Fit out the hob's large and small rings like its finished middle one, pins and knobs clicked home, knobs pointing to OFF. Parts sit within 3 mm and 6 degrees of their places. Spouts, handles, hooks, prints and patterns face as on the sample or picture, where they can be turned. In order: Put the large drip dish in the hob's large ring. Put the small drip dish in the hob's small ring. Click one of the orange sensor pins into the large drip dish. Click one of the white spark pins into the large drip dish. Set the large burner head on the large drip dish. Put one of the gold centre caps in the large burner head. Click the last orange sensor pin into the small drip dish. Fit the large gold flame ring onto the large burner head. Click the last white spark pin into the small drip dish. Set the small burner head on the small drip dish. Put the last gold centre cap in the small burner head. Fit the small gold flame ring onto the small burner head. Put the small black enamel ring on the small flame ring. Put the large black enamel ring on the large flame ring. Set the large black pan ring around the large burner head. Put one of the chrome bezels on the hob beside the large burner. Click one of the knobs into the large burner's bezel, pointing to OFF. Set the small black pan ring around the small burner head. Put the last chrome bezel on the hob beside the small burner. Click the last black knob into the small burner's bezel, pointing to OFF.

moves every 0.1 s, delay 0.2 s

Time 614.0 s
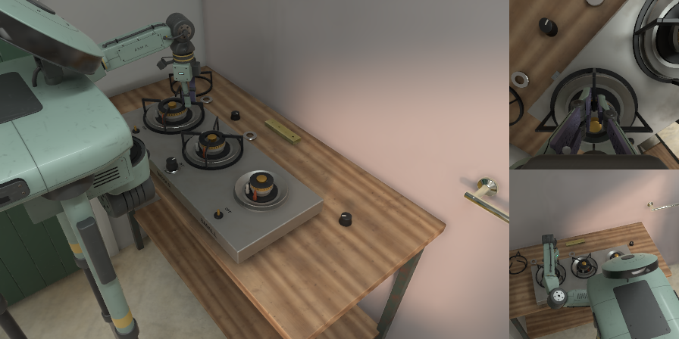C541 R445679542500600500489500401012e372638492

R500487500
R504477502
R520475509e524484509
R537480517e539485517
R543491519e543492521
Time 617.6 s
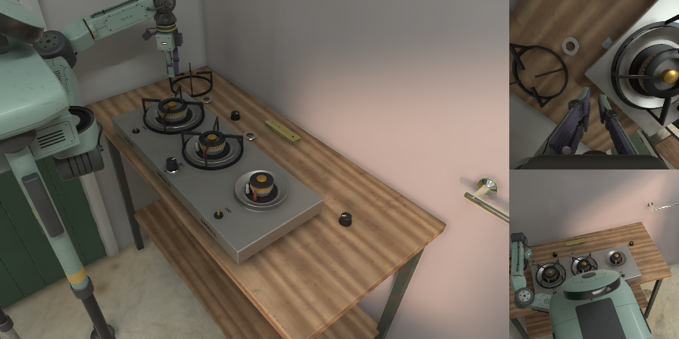C541 R427672581500600500489500401014e354633531

R515490507500509500540
R524500513500514500540
R530505516500516500537e532504511
R532506516500517500500e535503510
R531506516501518500500e535505509
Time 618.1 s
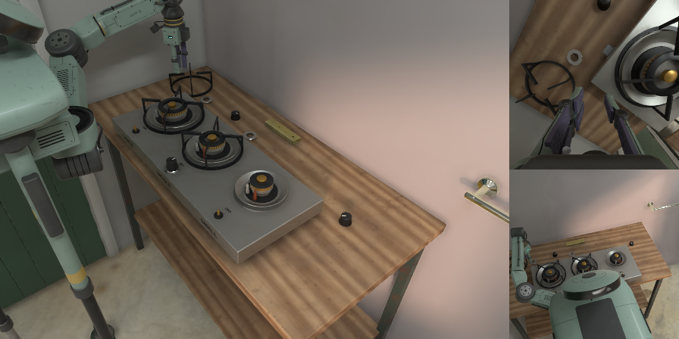C541 R434669585500600500474500403040e362633534

R530510516501517500500e534508508
R528520514501516500500e530512508
R524532512501513500500e520517507
R515542508501508500500e508521507
R506546504e496522506
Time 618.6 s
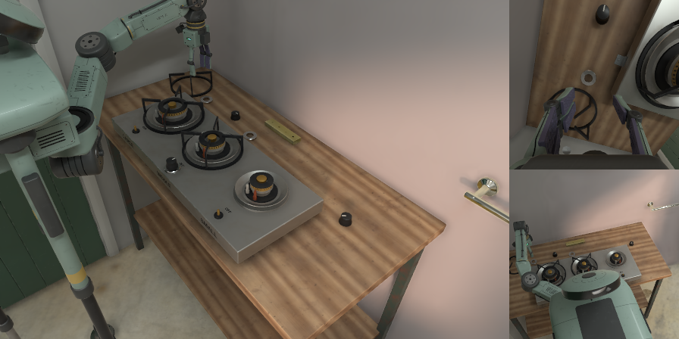C541 R450676593500600499445499416064e381637539

R501542501500501500500e493520505
R500530500500501499500
R500519500
R500510500
R500503500
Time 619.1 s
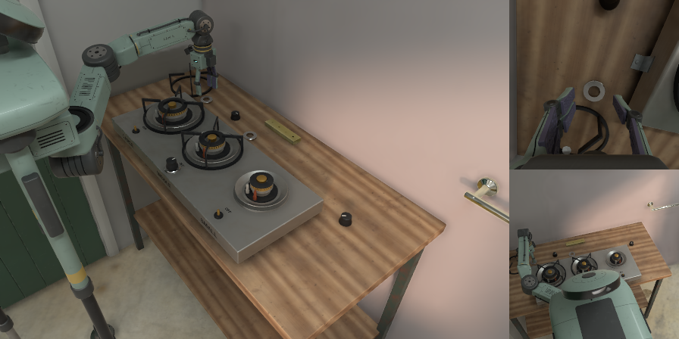C541 R453697595500600500441500420064e381648542

R499501500
hold
R500500500
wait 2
R499510500
R499519500
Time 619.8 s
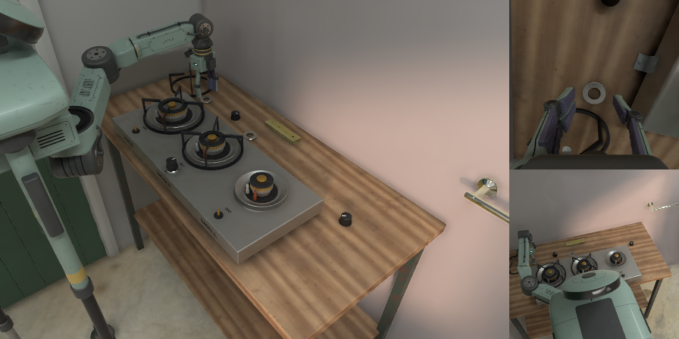C541 R453699595500600500441500419064e380649542

R499519500
R500511500
R500505500
hold
hold
